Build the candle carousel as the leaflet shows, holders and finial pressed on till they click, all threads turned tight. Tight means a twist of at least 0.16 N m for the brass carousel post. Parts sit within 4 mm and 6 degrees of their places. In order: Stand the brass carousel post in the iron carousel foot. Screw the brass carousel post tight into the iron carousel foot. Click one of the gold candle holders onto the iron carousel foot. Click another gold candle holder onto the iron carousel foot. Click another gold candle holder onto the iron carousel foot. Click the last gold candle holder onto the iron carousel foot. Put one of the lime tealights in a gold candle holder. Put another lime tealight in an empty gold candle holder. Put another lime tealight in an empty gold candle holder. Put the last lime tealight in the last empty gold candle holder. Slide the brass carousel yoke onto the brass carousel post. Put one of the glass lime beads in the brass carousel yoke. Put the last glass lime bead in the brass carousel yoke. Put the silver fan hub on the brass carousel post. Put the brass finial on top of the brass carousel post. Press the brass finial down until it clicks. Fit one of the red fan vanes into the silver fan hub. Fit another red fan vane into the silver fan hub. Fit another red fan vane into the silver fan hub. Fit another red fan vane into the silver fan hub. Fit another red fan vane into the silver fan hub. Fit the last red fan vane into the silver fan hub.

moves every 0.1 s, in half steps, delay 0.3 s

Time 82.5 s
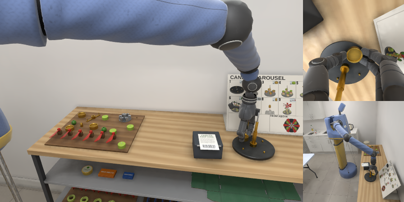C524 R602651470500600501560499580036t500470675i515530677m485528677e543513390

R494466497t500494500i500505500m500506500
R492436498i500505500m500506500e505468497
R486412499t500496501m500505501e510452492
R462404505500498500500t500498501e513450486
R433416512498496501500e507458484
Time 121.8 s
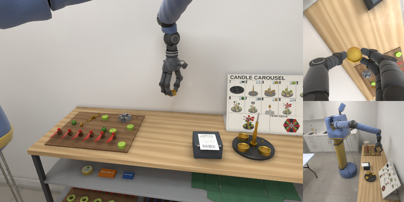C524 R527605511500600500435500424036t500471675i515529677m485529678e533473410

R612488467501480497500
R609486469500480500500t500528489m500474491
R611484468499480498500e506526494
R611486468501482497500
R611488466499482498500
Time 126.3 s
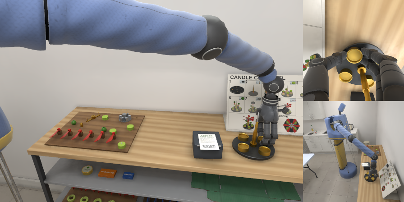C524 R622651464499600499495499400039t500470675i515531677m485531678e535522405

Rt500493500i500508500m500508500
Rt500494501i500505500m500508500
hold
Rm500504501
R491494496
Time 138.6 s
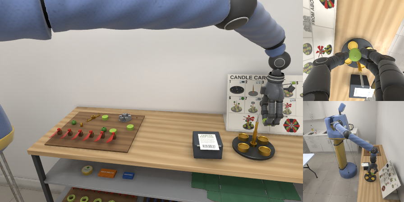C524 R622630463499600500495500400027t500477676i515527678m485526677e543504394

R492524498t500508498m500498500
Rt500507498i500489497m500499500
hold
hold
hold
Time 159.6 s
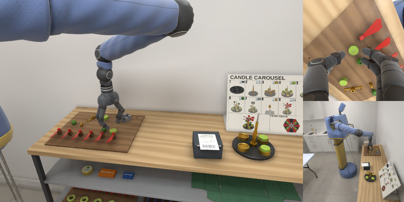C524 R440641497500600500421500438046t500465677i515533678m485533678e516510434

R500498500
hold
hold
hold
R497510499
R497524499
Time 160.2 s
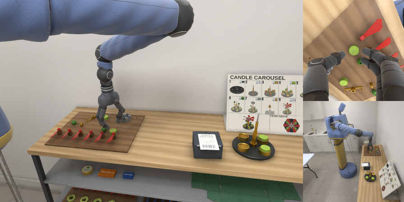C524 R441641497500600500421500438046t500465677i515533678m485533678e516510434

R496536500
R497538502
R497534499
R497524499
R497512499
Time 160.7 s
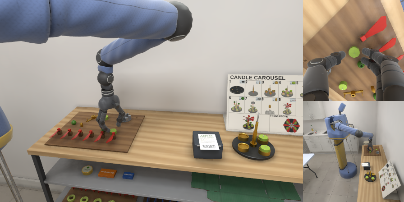C524 R441648497500600500421500438046t500465677i515533678m485533678e515515435

hold
hold
hold
hold
hold
R496500500i500501501
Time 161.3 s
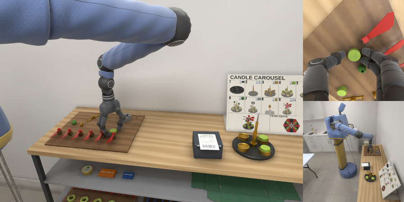C524 R441652497500600500421500438046t500465677i515533678m485533678e514518434

Re497498504
Rm500501501
hold
R497500499t500504500i500497500m500496500
Rt500505500i500495500m500495500
Rt500505500i500495500m500495500
Rt500505500i500495500m500495500
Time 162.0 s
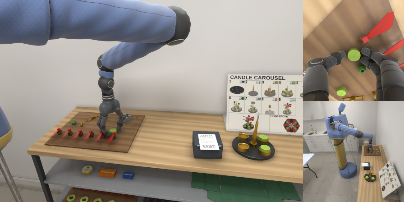C524 R440652497500600500422500438045t500465677i515532678m485533678e514517435

Rt500505500i500495500m500495500
Rt500505500i500495500m500495500
Rt500502500i500495500m500495500
Rt500499500i500499500m500495500
Rt500501500m500499500
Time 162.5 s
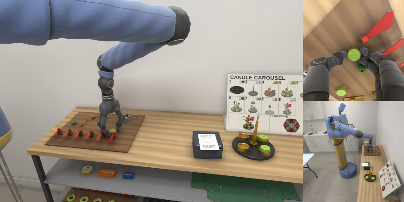C524 R440652497500600500421500438031t500473677i515527678m485527678e514517435

Rt500506498i500496499m500498499
Rt500511497i500493498m500495498
Rt500514495i500490497m500492497
R499496498t500512496m500491497
R499484498i500490497
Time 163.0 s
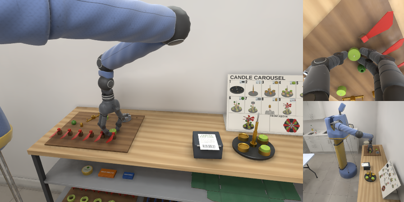C524 R440652497500600500421500438028t500474677i515526678m485524678e514517435

R499466498
R503438498
R512416493500502500500
R540412485498510501500e538448465
R570420477498518501500e551448447
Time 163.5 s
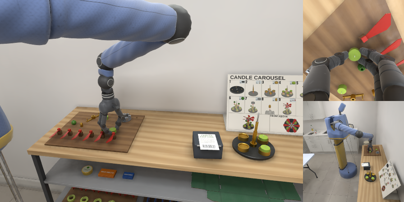C524 R441647497500600500421500438027t500476676i515526678m485523678e516513434

R593448469500524500500e556464432
R605474467500526500500
R613486465498528501500
R612490463497528499500
R609490465499528498500e545490420
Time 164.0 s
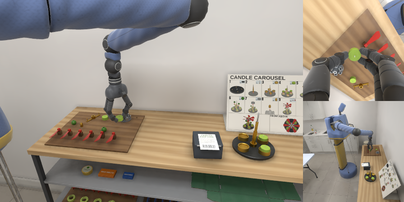C524 R458629492500600501413500450027t500476676i515526678m485523678e530501418

R609488465500528500500e543490417
R610488464500528500500e538496420
R612490463499528498500e532496425
R610488464499528498500e527494430
R609490465499528498500e524498427
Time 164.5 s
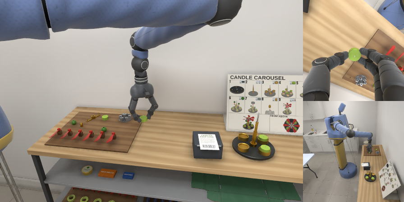C524 R490626482499600500403499475027t500476676i515526678m485523678e543499395

R610490464501528497500e522498433
R610490464501528497500e518494437
R609490462500528500500e516504438
R611484466500528500500e512494443
R609492462499528498500e510502456
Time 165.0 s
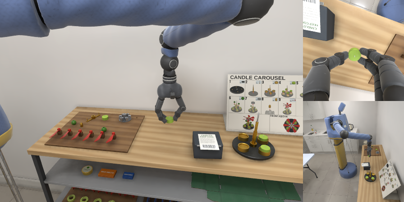C524 R521625473500600500400500502027t500476676i515526678m485523678e549497375

R609488465501526497500e508502457
R610490464501526497500e506502462
R610488464499528498500e503502473
R609488465499528498500e501500481
R610488464499528498500
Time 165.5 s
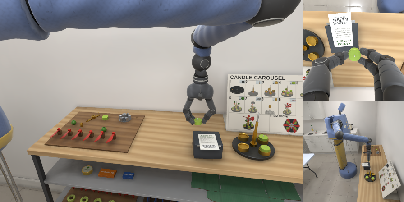C524 R552622463500600500404500528027t500476676i515526678m485523678e552496361

R609498465501528497500
R601514467501526497500
R581538473501520497500
R556564481499514498500
R529566491501508497500e495532532
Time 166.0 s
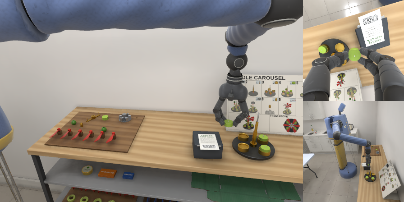C524 R584622454500600500415500552027t500476676i515526678m485523678e553498357

R508558498e495528524
R497540499501500497500
R495528498
R496510500
R495502498
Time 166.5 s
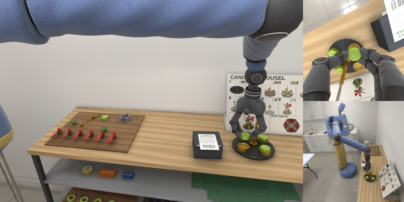C524 R595638450500600499420500560027t500476676i515526678m485523678e552505361

hold
hold
hold
hold
hold
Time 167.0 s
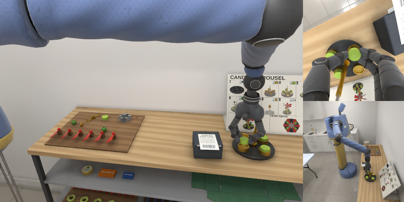C524 R595641451500600500420500560027t500476676i515526678m485523678e552506362

R496494500
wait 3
R499508498
R501522497
R500524500
R500518500
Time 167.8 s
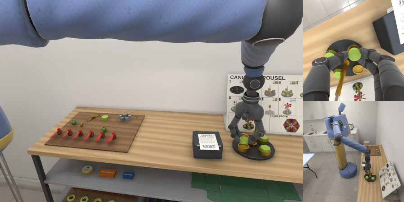C524 R595641451500600500420500560027t500476676i515526678m485523678e552506362

R498508497
hold
R496500497
hold
R496500497500500500500t500508497i500493498m500494498
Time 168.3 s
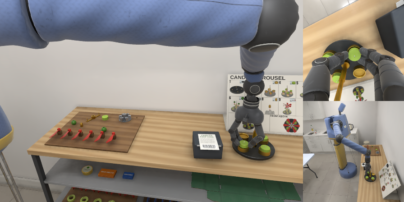C524 R596646451500600500420500560026t500476676i515526678m485523678e551509363

Rt500503499i500497499m500498499
Rt500499500i500501500m500501500
Rt500498500i500502500m500502500
Rt500498500i500504501m500504501
Rt500497500i500505501m500505501
Rt500492500i500510501m500511501
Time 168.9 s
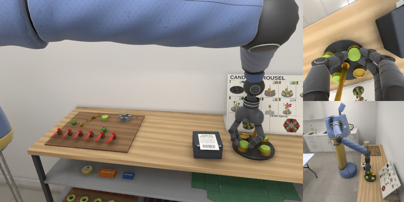C524 R596646451500600500420500560029t500473677i515526677m485523677e551509363

Rt500493500i500512501m500512501
Rt500496500i500507501m500512501
Ri500499500m500503500
R497492499i500497500m500499500
R496480497
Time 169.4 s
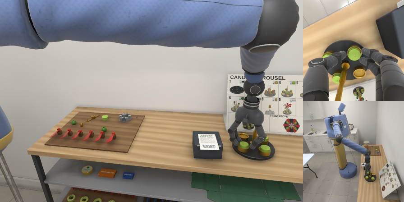C524 R595646451500600500420500560047t500465677i515536678m485534678e551509363

R496464497m500498500
R495438498
R489416504500502500500
R466408517500508500500e503464498
R438416528498512501500e501468506
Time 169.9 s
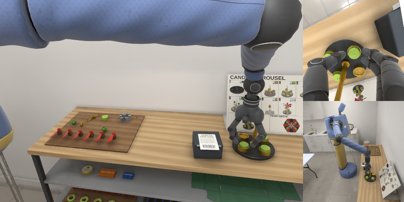C524 R595641450500600500420500560046t500465677i515534678m485534678e552505360

R413446541498516501500e496484518
R399476549498522501500e495502532
R392494553499522503500e494510538
R391504551501522502500e495514540
R390500554500522500500
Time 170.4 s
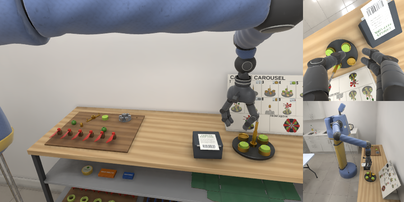C524 R581622458501600500427500568046t500465677i515534678m485534678e553498360

R392498553500522500500
R391502551501522502500
R389502552501522502500e486516561
R393502550499522503500e483514560
R392502553501522502500e481518561
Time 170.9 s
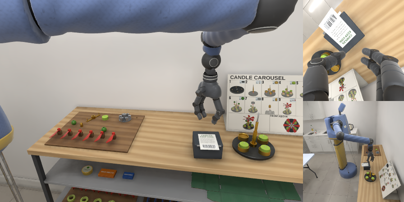C524 R552623472501600500444500583046t500465677i515534678m485534678e550502371

R394502552500522500500e478508567
R392500553500522500500e474490576
R391500551501522502500e471494580
R393502550501522502500
R393500550501522502500
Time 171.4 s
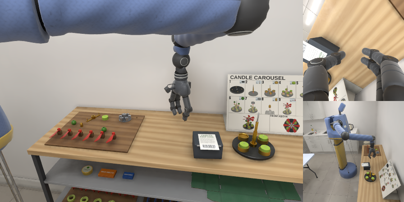C524 R523625487501600500463500593046t500465677i515534678m485534678e545502390

R394500552500522500500e460494580
R391504551500522500500e453486585
R392500553500522500500e450504583
R391502551501522502500e448518579
R393504550501520502500e446514576
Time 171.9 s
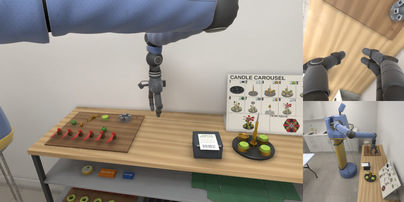C524 R494626501500600500483500599046t500465677i515534678m485534678e534502411

R393500550502520499500e439492580
R391500551502522499500e432494583
R394500552500522500500e432512575
R393502550501522502500e432522567
R391502551503522501500e428524565
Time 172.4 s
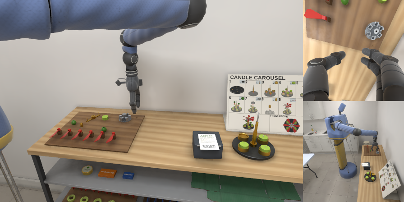C524 R464627515501600500504500600046t500465677i515534678m485534678e517502434

R395504549502522499500e425522562
R395504549500522500500e417522564
R396508548500520500500
R424530535502514499500
R454552521502510499500
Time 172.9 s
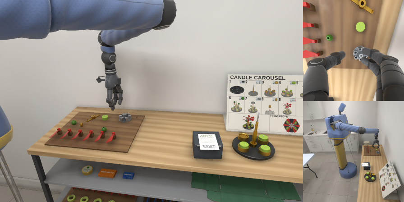C524 R436629530500600500526500597046t500465677i515534678m485534678e496507452

R482550508
R496534500
R501516497
hold
hold
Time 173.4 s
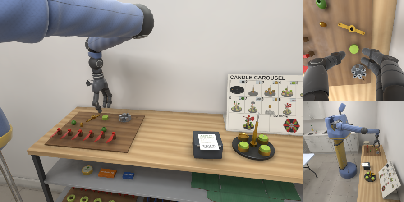C524 R421639537500600499535501594046t500465677i515534678m485534678e485516458

hold
R497498499
hold
hold
R499498498
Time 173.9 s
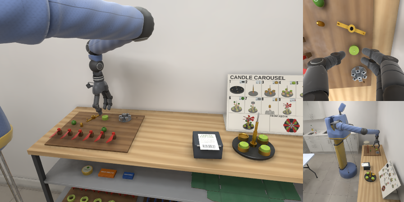C524 R421640537500600500535500594046t500465677i515534678m485534678e485516458

hold
hold
hold
R497512499
R499526498
R499536498e491520500
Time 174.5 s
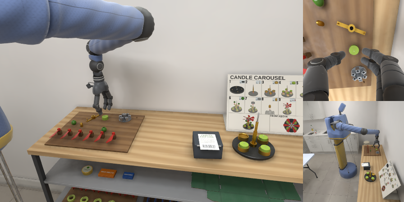C524 R422640536500600500535500594046t500465677i515534678m485534678e485517458

R497538499e488520502
R496534497
R496526497
R497512499
hold
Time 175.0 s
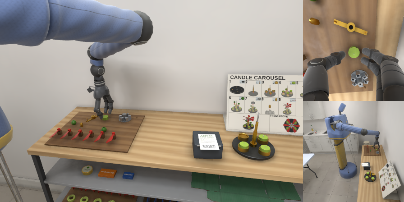C524 R422649536500600499535501594046t500465677i515534678m485534678e483521458

hold
R496498497
hold
hold
hold
hold
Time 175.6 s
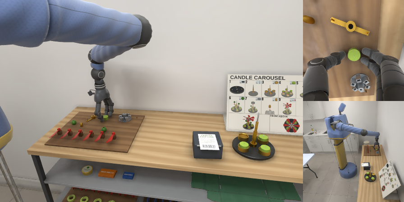C524 R422652536500600500535500594046t500465677i515534678m485534678e483523458

R496496500
hold
R496498497
hold
Rt500505500i500495500m500495500
hold
Rt500505500i500495500m500495500
Rt500505500i500495500m500495500
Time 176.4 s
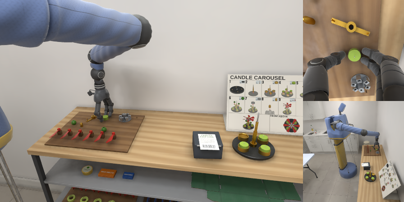C524 R421652536500600500535500594046t500465677i515534678m485533678e483523458

Rt500505500i500495500m500495500
Rt500505500i500495500m500495500
Rt500501500i500495500m500495500
Rt500503499i500498499m500498499
Rt500508497i500495498m500496498
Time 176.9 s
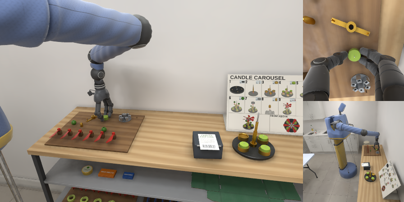C524 R421652536500600500535500594030t500473677i515526678m485526678e483523458

R497498499t500513495i500493497m500493497
R497490499i500492498m500492498
R497474499i500491498
R507454496t500511497m500491498
R524434489i500491497
R555438479500502500500e553460473
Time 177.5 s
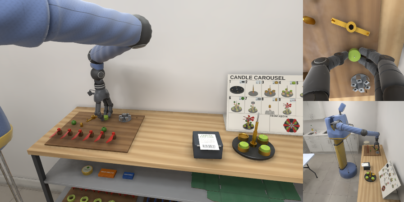C524 R421651536500600500535500594027t500475676i515525678m485525678e483522458

R586462466500506500500e572470456
R607484459498506501500e577484446
R611492457498506501500e576492439
R612492459e570494441
R611490457500504500500e570490436
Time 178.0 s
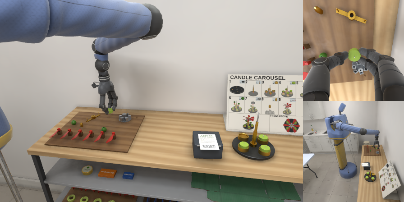C524 R436638531500600501538499593027t500475676i515524678m485524678e500513448

R609490458500506500500e563490440
R609490458499506498500e557490438
R608490456497506499500e553490439
R611490457e550490438
R609492458500504500500e547494437
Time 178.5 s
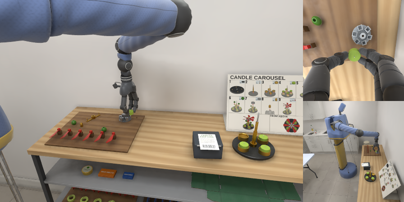C524 R468637520500600501542500591027t500475676i515524678m485524678e520510430

R611492457500506500500e545494436
R611490457499506498500e539492439
R609490458499506498500e535492439
R609490458500506500500e533490440
R611490457500506500500e530492447
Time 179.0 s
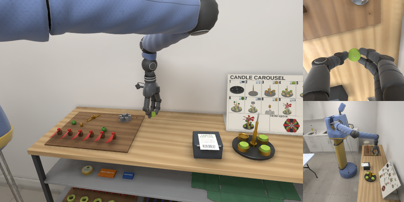C524 R499635508499600500546500589027t500475676i515524678m485524678e533506412

R608490456499504498500e525498447
R608488456501504497500e523492451
R613490456501506497500e520492457
R609490458499506498500e514500460
R611490457500506500500e514500467
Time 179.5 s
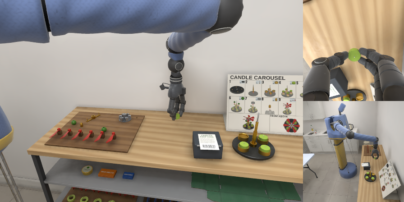C524 R530633497500600500551500586027t500475676i515524678m485524678e542503396

R607490459500506500500e510500472
R609488458e507500480
R611488457501504497500e506500483
R608490456501506497500e504502491
R610490455499506498500
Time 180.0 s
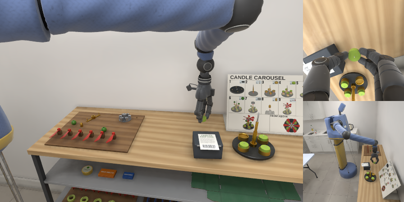C524 R562632485499600500555501583027t500475676i515524678m485524678e546501385

R606494457499506498500
R603502459
R578516468501504497500
R543534483
R512542493e487530535
